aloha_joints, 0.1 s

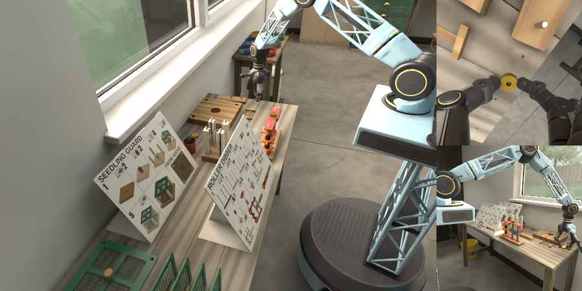R joints 12 59 -13 84 17 39 18, 774 -265 50, 0 0 -100, 64 -77 0, 24, tips 0 -25 175, 30 111 168, 0 22 178, -30 111 168. Torso joints 518. Camera 125 1133 877, 44 -66 -61, -84 -54 -3
[0.211, 1.025, -0.221, 1.474, 0.304, 0.676, 0.312, 0.15, 0.000, -0.025, 0.175, 0.030, 0.111, 0.168, 0.000, 0.022, 0.178, -0.030, 0.111, 0.168, 0.518]

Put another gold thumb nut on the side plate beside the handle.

[0.214, 0.943, -0.196, 1.532, 0.250, 0.690, 0.206, 0.06, 0.000, -0.015, 0.172, 0.030, 0.103, 0.173, 0.000, 0.007, 0.173, -0.030, 0.103, 0.173, 0.518]
